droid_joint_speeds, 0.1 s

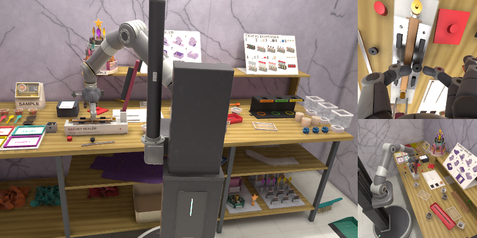R joints -58 45 -10 84 -9 54 16, 476 504 93, 9 3 -100, 95 30 9, 24, tips 0 -25 158, 30 114 165, 0 22 160, -30 117 163. Torso joints 734. Base. Camera -1008 150 739, 91 -8 -40, -6 -100 7

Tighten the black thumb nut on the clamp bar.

[0.52, -0.02, 0.63, 0.00, -0.32, 0.02, -1.87, 0.85, 0.000, 0.000, 0.000, 0.000, 0.010, -0.008, 0.000, 0.000, 0.000, 0.000, 0.017, -0.020, 0.000, 0.000, 0.000, 0.00]
